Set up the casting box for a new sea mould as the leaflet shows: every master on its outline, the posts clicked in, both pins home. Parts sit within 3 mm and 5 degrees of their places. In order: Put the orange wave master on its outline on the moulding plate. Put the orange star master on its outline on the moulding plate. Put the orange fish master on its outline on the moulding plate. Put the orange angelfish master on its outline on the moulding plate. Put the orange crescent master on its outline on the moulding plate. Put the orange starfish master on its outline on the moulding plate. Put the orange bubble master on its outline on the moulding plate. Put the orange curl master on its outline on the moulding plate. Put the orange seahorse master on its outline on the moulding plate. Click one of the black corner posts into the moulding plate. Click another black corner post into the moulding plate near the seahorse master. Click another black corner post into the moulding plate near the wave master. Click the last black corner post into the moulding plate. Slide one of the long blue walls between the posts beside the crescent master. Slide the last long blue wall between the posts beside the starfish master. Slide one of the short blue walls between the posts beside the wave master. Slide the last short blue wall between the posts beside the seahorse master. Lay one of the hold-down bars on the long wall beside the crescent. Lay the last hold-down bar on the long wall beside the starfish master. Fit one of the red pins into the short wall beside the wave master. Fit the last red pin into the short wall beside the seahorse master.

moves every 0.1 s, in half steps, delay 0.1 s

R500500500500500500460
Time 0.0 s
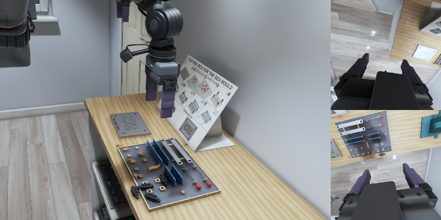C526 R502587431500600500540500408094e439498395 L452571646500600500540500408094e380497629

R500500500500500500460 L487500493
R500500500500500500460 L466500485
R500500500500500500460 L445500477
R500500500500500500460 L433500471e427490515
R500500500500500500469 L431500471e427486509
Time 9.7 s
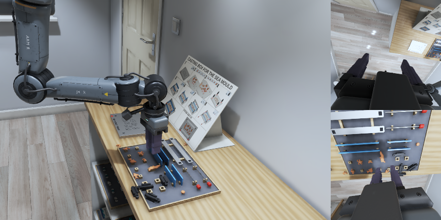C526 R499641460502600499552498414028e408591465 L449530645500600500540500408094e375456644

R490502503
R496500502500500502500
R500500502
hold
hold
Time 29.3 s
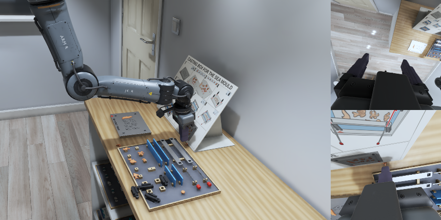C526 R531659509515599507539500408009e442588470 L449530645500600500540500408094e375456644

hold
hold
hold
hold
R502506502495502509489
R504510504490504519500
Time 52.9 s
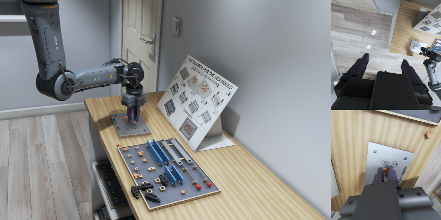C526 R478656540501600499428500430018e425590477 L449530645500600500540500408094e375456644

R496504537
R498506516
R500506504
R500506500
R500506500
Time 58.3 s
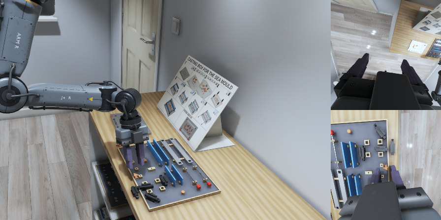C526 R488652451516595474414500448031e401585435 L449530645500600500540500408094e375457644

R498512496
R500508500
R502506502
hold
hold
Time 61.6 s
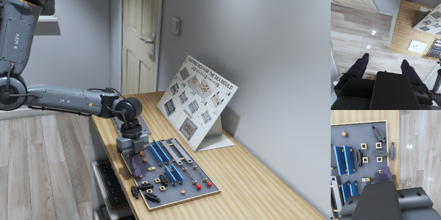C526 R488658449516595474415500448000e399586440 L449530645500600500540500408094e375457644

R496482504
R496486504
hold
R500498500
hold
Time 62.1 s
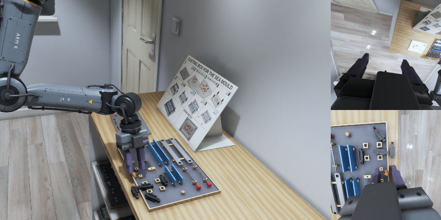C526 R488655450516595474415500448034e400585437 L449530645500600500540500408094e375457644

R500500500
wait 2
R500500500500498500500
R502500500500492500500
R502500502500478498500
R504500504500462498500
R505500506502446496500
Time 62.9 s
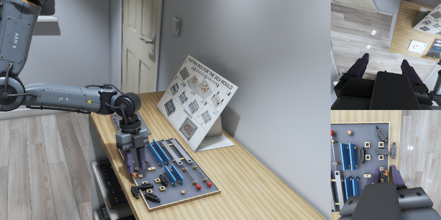C526 R488655450520595476422500438034e395585440 L449530645500600500540500408094e375457644

R509498505503434494500
R507498507504428496500
R507498507504426496500e469496555
R505500508506426495500e490502545
R501500508506426495500
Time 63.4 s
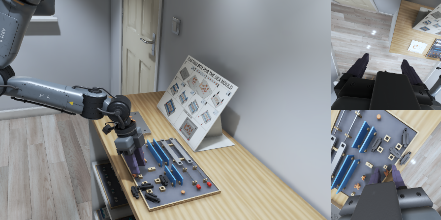C526 R490654452533594496475504403034e384584455 L449530645500600500540500408094e375457644

R501500510506424497500
R501500508506424499500
R501500506506424499500e563516447
R499500506506424499500
R499498506506424501500e571492382
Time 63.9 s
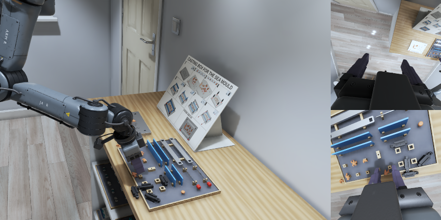C526 R490655454528593524546509412034e397587447 L449530645500600500540500408094e375457644

R501498506506424503500e577470350
R496500500506424503500e588452351
R494500503507424505500e600440369
R494500501505426506500e612434390
R496498496502428504500e616430416
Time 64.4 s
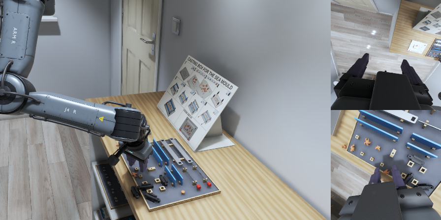C526 R489654456501592540593514465034e422574412 L449530645500600500540500408094e375457644

R493500495502434504500e611434443
R495500494502444504500e597446468
R497500494500460504500e569464485
R500500496500476502500
R500504498500488502500e522490498
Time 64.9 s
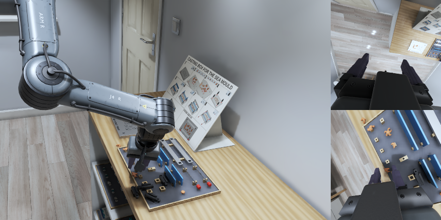C526 R488654456478591536597517515034e443563403 L449530645500600500540500408094e375457644

R500506500
R502506500e510490495
R498506500e507488493
hold
hold
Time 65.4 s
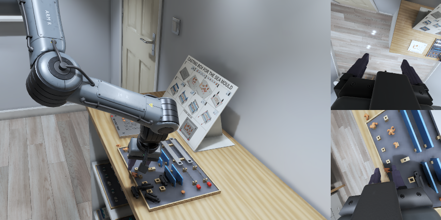C526 R488656455476590535597518519034e446560402 L449530645500600500540500408094e375457644

hold
R498510504500500500494
R495520509
R495522511
R497518506500500498500
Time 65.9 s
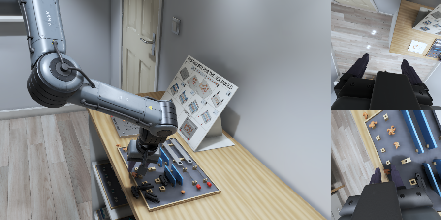C526 R487659457476590536597518519028e446562404 L449530645500600500540500408094e375457644

R496514504
R494512505
hold
hold
hold
hold
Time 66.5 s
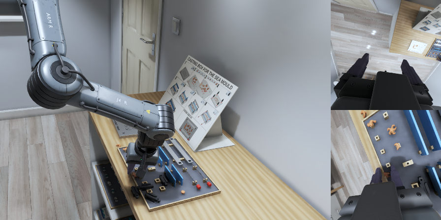C526 R486661458477591536597517519028e445563405 L449530645500600500540500408094e375457644

R500500500500500500497
R500500500500500500496
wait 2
R500500500500500500497
hold
R500500500500500500497
hold
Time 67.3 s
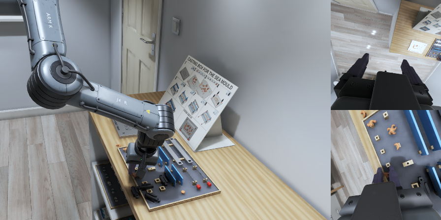C526 R486661458477591536597517519019e445563405 L449530645500600500540500408094e375457644

hold
hold
R500492500
R500482500
R502474504500504500500e503482486
R504470516498510500500e504476481
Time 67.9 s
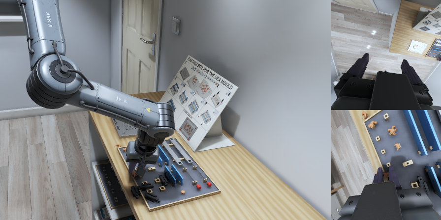C526 R486659458477591536597517518019e445561403 L449530645500600500540500408094e375457644

R504478540494524497500e493492491
R505490566489540495500e479518506
R499498591485554495500e468540525
R494500605481566496500
R483502608480574498500
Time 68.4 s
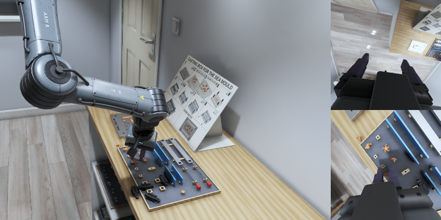C526 R487655475493595532597514481019e440567407 L449530645500600500540500408094e375456644

R477502607480576500500e462574580
R468500604478574502500e462578602
R462500604479574506500e466572622
R462502600481572508500e464564642
R463502596483568510500e453552655
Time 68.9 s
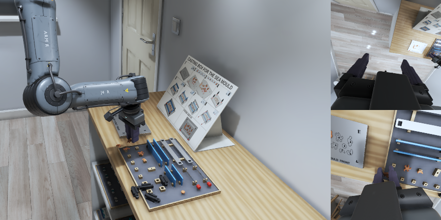C526 R479655504506599512560506420019e429587437 L449530645500600500540500408094e375457644

R470504581485558510500e449532636
R478508562489544509500e461512592
R485512534493526507500e486504542
R495512513496512502500
R500510504
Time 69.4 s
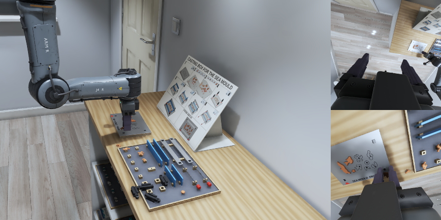C526 R472657521500600500521500402019e422591458 L449530645500600500540500408094e375457644

R500510502
R500508500
hold
hold
hold
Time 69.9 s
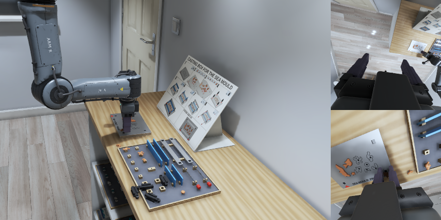C526 R473659521501600500521500402019e424591457 L449530645500600500540500408094e375457644

R500506502
R500510502502500502500
R502510500
R500508500500500500500
R500508500
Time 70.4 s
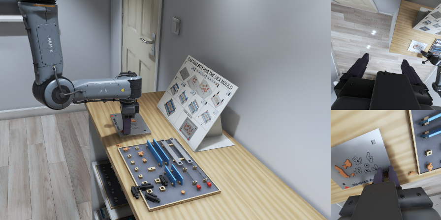C526 R473661521500600501521501402019e426591455 L449530645500600500540500408094e375457644

R500508500
hold
R500502500
hold
hold
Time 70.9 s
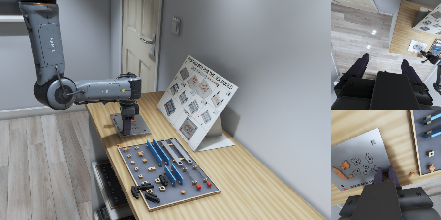C526 R473662521500600500521500402019e427591454 L449530645500600500540500408094e375457644

R500500500500500500516
hold
hold
hold
hold
hold
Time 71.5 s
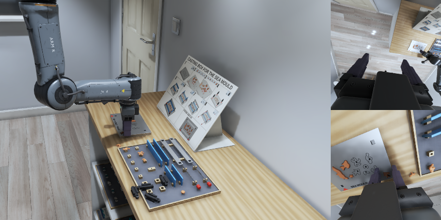C526 R473662521500600500521500402035e427591454 L449530645500600500540500408094e375457644

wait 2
R500492500
R500484500
R498476502500498500500
R496472500
R494476499500498500500
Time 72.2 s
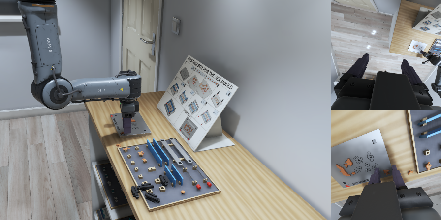C526 R472657522500600500521500402035e422591458 L449530645500600500540500408094e375457644

R494482499
R496492498498498500500
R500502500
R502506500
R500506500
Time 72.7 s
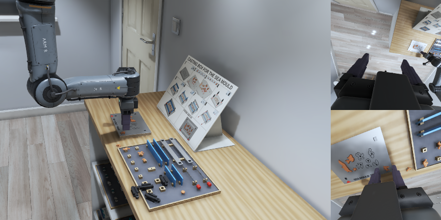C526 R472656521500600500523500403035e420591460 L449530645500600500540500408094e375457644

hold
hold
hold
R500510502502500500495
R500520500
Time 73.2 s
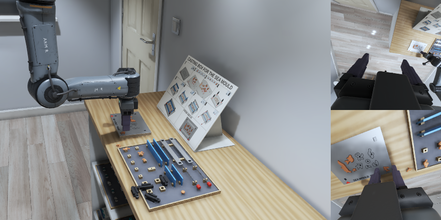C526 R471657522500600500523500403035e421591458 L449530645500600500540500408094e375457644

R502522498
R500520500
R500516500
R500512498
R500506500
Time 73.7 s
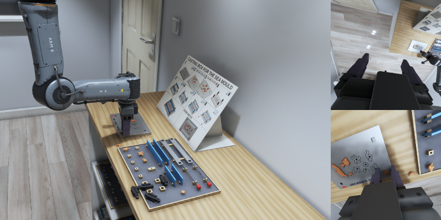C526 R471662521500600500523500403030e427591453 L449530645500600500540500408094e375457644

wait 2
R500500500500500500497
hold
R498500502
R498500502500500500497
R500500500
R502500500500500500497
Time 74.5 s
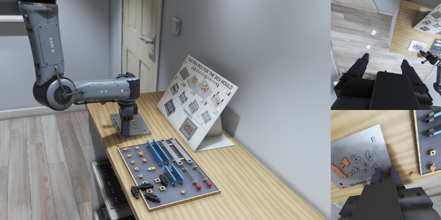C526 R471662522500600501523501403027e427591453 L449530645500600500540500408094e375457644

hold
R500500500500500500497
hold
R500500500500500500497
R500500500
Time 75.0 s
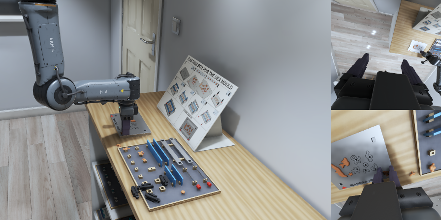C526 R471662521500600501523501403019e427591453 L449530645500600500540500408094e375457644

R500500500500500500497
hold
R500500500500500500497
R500500500500500500497
R500500500500500500497
R500500500500500500497
R500500500500500500497
R500500500500500500497
R500500500500500500497
R500500500500500500497
R500500500500500500497
R500500500500500500497
R500500500500500500497
R500500500500500500497
R500498500500500500497
R500492500500500500497
R500484500
R498476502500502500500
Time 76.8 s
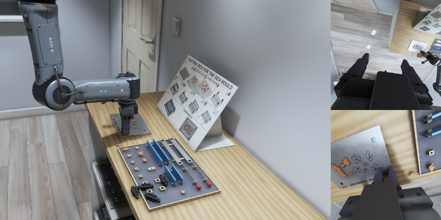C526 R472660521500600501523501403018e425591455 L449530645500600500540500408094e375457644

R498474504498506500500
R499480508498520500500
R499490514500534500500
R500496520500550500497
R500498524500562500497
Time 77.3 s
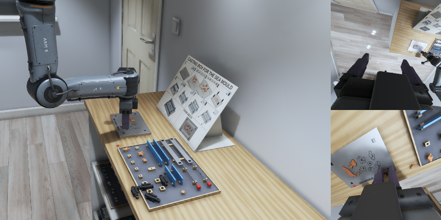C526 R471656524500600500497500400018e419591460 L449530645500600500540500408094e375457644

R501500528500570498500
R499500528500572498500
R501498528500572500500
R499500530500572500500
R499500530500572500500
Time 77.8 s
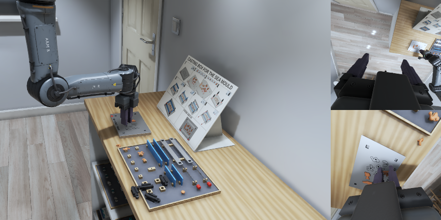C526 R471656532500600500439500421018e419592461 L449530645500600500540500408094e375457644

R499500528500572498500
R499500526500566498500
R500500522500558500500
R500502518502542500500
R499504512502528500500
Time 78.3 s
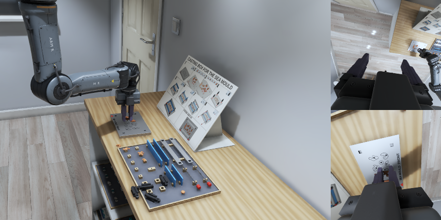C526 R471656539500600500403500474018e421591465 L449530645500600500540500408094e375457644

R501504506500514500500
R500504502500504500500
R500506500
R500508500
R500506500
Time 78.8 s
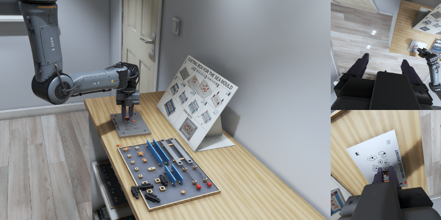C526 R471658540500600500402500480018e422591465 L449530645500600500540500408094e375457644

R500504500
R500504500
hold
R500500500
hold
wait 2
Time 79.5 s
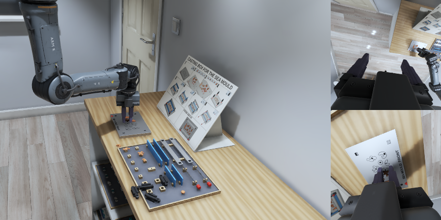C526 R471659540500600500402500480018e422591465 L449530645500600500540500408094e375457644

R500504500500502500500
R500508500
R500510500
R500508500500500498500
R500508500
R500508500
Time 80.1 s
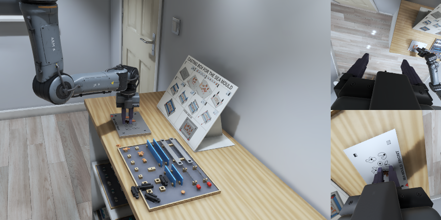C526 R471661540500600500402500481018e423591465 L449530645500600500540500408094e375457644

R500510500
R500508500
R500506500
hold
hold
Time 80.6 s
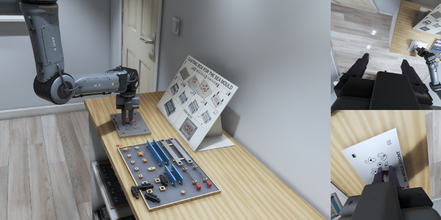C526 R471662540500600500402500481018e423591465 L449530645500600500540500408094e375456644

R500502500500500500510
R500502500500500500506
hold
hold
hold
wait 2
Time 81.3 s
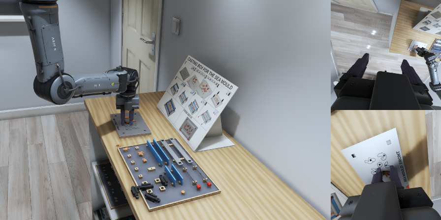C526 R471662540500600500402500481025e423591465 L449530645500600500540500408094e375457644

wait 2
R500492498
R502482498
R503472494
R506464483500498500500
R512464463500494500500
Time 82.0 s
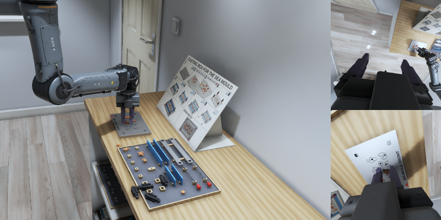C526 R471658539500600500402500481024e421591464 L449530645500600500540500408094e375457644

R520470440498490500500
R528482419498488500500
R535494404500486500500
R536500396500484500500
R538500394500484500500
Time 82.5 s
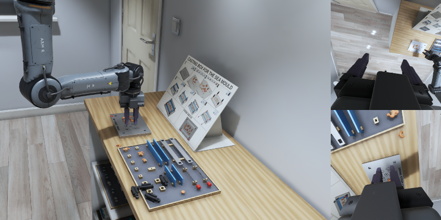C526 R479652518500600500405500470024e411591457 L449530645500600500540500408094e375457644

R538500396500484500500
R538500396498484500500
R538500396498484500500
R538500398500484500500
R531502408500486500500
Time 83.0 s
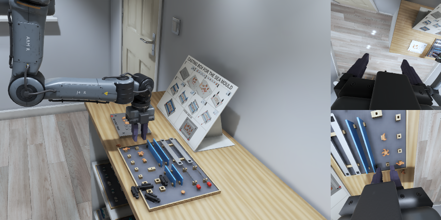C526 R489652488500600500410500455024e405590461 L449530645500600500540500408094e375457644

R527502425498488500500
R519506448498492500500
R513508471500496500500
R507510487
R502510496
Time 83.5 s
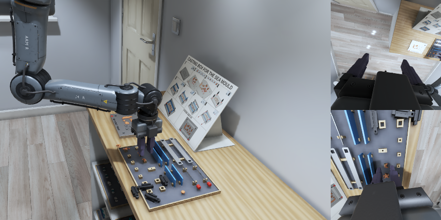C526 R495654473500600500414500448024e407591463 L449530645500600500540500408094e375457644

R500508500
R500506500
hold
hold
hold
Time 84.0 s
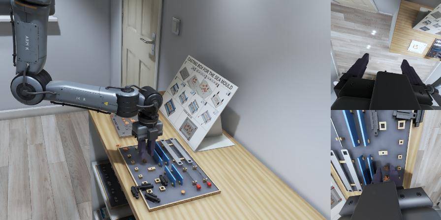C526 R495655473500600500414500448024e408591462 L449530645500600500540500408094e375457644

R498510500500500498496
R498520500e508500479
R498522498e512500481
R502518500500500500500e507500487
R498516502
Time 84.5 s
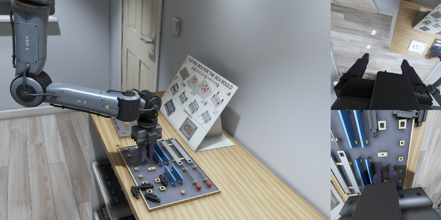C526 R495660473500600500414500448020e409591458 L449530645500600500540500408094e375456644

R498512500
hold
R502502500
hold
hold
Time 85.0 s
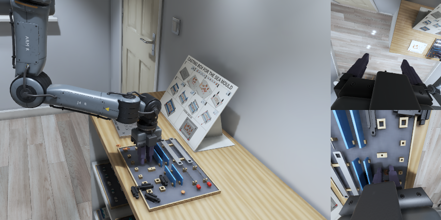C526 R495661473500600500414500448020e409591457 L449530645500600500540500408094e375456644

R500500500500500500497
R500500500500500500497
R500500500500500500497
hold
R500498500500500500497
hold
R500500500500500500497
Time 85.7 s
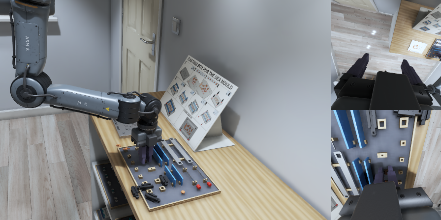C526 R495661473500600500414500448015e409591457 L449530645500600500540500408094e375456644

hold
R500500500500500500497
hold
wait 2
R500492500
R498482500
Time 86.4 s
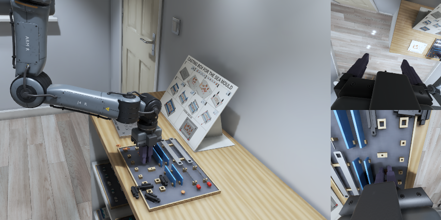C526 R495661473500600500414500448011e409591457 L449530645500600500540500408094e375456644

R498474504
R495472515
R487478535
R478490557
R468498582500502500500
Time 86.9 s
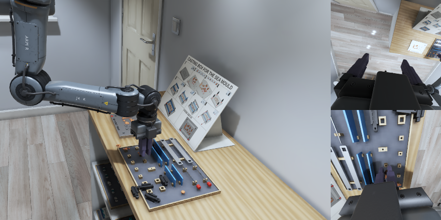C526 R492655478500600500414500448011e406590460 L449530645500600500540500408094e375456644

R464498600500504500500
R459500609500504500500
R459500611500504500500
R457502611
R457502611500502502500
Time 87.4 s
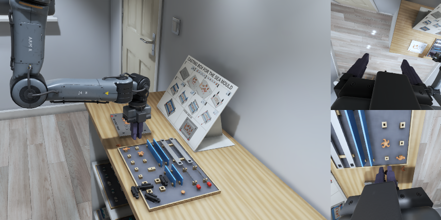C526 R483655504501600499413500451011e408590455 L449530645500600500540500408094e375456644

R460502606500504500500
R465504596
R473506573502502500500
R481506550
R489508527
